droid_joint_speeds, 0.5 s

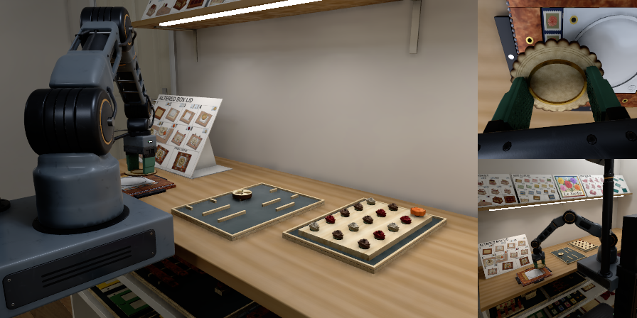R joints -50 50 81 1 51 39, 400 410 870, -4 -2 -100, -18 98 -1, 62. Torso joints 518. Base. Camera -180 -663 1165, 66 71 -22, 73 -68 -1

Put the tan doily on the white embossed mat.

[-0.18, 0.25, -0.38, 0.02, 0.14, 0.18, 0.35, 0.000, 0.000, 0.000, 0.000]
